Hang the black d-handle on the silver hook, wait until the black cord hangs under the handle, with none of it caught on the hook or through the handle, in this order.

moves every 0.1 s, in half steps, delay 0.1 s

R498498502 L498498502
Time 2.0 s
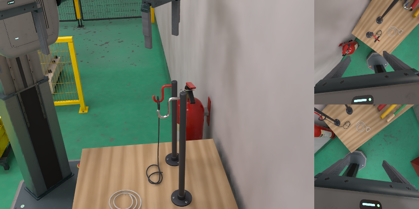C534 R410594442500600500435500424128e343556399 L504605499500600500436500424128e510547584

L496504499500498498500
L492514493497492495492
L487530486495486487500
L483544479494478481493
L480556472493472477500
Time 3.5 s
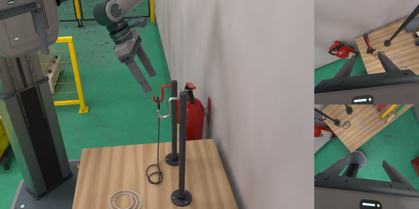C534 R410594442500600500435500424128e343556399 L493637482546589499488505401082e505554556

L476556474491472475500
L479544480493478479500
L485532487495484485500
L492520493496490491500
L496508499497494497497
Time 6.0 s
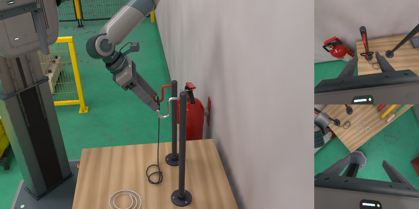C534 R410594442500600500435500424128e343556399 L498652477560580505509500400070e499565541

hold
hold
L498498502500500500460
L498498502500500500460
L498498502500500500460
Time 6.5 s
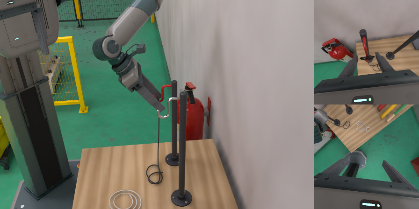C534 R410594441500600500435500424128e343556399 L501653478560580505509500400055e500566542

L498498502500500500490
L499498504500500500490
L499498504500500500490
hold
hold
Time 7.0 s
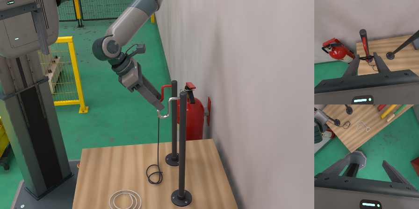C534 R410594441500600500435500424128e343556399 L501653478559580506509500400053e500566542

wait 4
L498498502
hold
hold
L498498500499500504500
L496498501497500513500
L497498503497500523500
L495496505497502533500
L495494505496502540500
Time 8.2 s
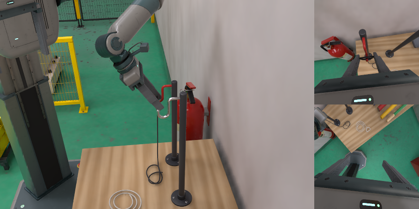C534 R410594441500600500435500424128e343556399 L501653477553585505509500400053e501566544

L495492503497502544500
L492492502496500546500
L492490502498500546500
L490484502496500538500
L486476501498502529500
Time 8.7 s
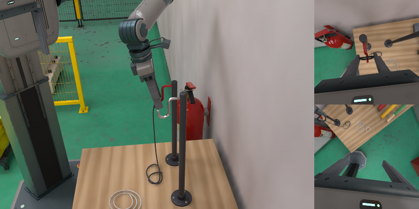C534 R410594442500600500435500424128e343556399 L499652478520598502508501400053e507568557

L471460500497502517500
L458448495
L448438476
L447436454e471462441
L453440424
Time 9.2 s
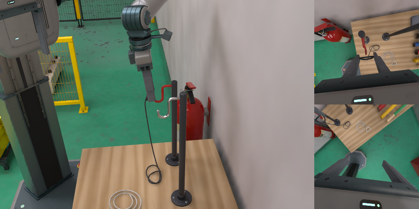C534 R410594442500600500435500424128e343556399 L491641474513599501507500400053e506564554

L464442401
L476448387
L489448382
L505450382
L518452384
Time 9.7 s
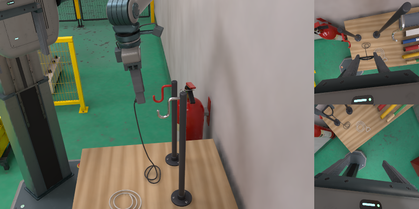C534 R410594441500600500435500424128e343556399 L487630450512599502507501400053e493559533

L528456394
L533462405
L530472430
L522480452
L513490477
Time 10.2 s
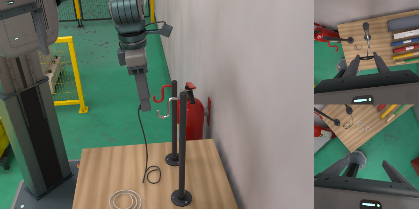C534 R410594441500600500435500424128e343555399 L492623431511599502507501400053e479559517

hold
hold
hold
hold
hold
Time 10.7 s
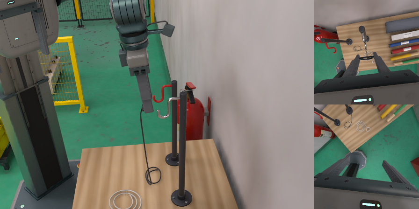C534 R410594442500600500435500424128e343555399 L493622429513599501507500400053e475559513

hold
hold
hold
hold
hold
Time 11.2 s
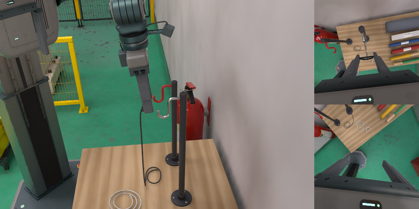C534 R410594441500600500435500424128e343556399 L493622429513599501507500400053e475559513

hold
hold
hold
hold
hold
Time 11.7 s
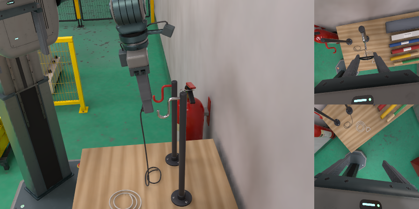C534 R410594441500600500435500424128e343556399 L493622429513599501507500400053e475559513

hold
hold
hold
hold
hold
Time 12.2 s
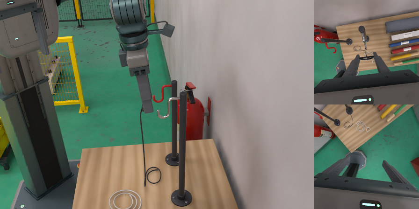C534 R410594441500600500435500424128e343556399 L493622429513599501507500400053e475559513

hold
hold
hold
hold
hold
